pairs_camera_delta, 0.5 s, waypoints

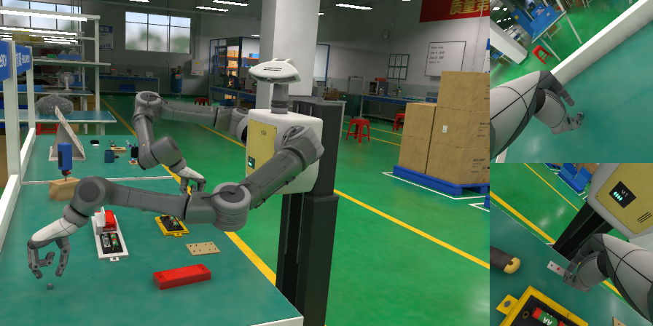R -194 144 1603, -6 98 21, 90 -4 44, 0, tips 17 40 134, 17 63 135, 7 49 68, -11 47 60. L -486 270 1079, -6 98 21, 92 -3 38, 15, tips 15 -28 134, 16 -72 135, 7 -47 80, -11 -43 72. Base. Camera 568, 6 -97 -21

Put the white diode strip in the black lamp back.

R: position x=-16 y=+2 z=-14 rotation rx=+2.5 ry=-36.3 rz=-7.9 grip=+1 thumb thumb_x=+2 thumb_y=+15 thumb_z=-5 index index_x=+3 index_y=-15 index_z=-6 middle middle_x=+0 middle_y=+0 middle_z=+0 ring ring_x=+0 ring_y=+0 ring_z=+0 | L: position x=+1 y=-1 z=+0 grip=-1 thumb thumb_x=+0 thumb_y=-1 thumb_z=+0 index index_x=-1 index_y=+0 index_z=+0 middle middle_x=+0 middle_y=+0 middle_z=-1 ring ring_x=+0 ring_y=+0 ring_z=+0 | base forward=+0 left=+0 turn_left=+0.0
